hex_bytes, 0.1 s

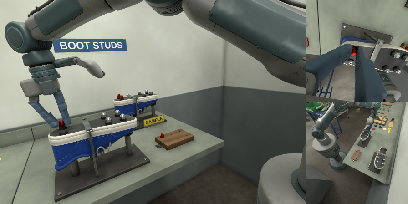R -288 162 456, 13 99 6, 88 -14 45, 14. Camera 353, -2 25 97, 100 7 0

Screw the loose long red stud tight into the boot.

7EF7F78058057B1A82E39
